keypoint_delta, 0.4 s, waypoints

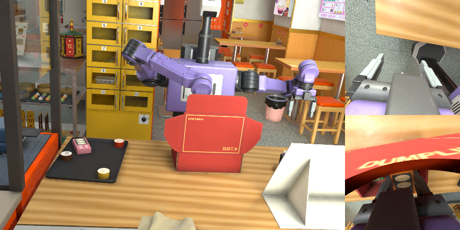R 135 527 1316, -1 100 1, -99 -1 -13, 54. L 641 486 1590, 1 100 0, -100 1 -4, 94. Base. Camera 650, 3 32 95, 100 -8 0

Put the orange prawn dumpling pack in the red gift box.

R549556505495500498507501503 L500500500500500500500500500
